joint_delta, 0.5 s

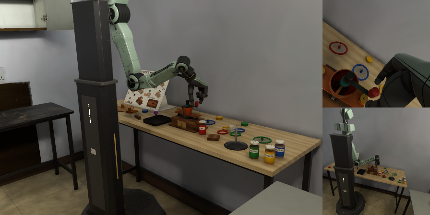R joints 84 11 105 36 -102 -62, 247 -438 987, 0 0 -100, 99 -17 0, 27, tips 19 24 149, 20 88 150, 8 52 89, -13 48 80. Torso joints 775. Base. Camera -1143 -1371 1391, 73 63 -25, 65 -76 -3

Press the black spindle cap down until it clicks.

R502538542514436548500t500499500i500500500m500500500r500500499 B500500500
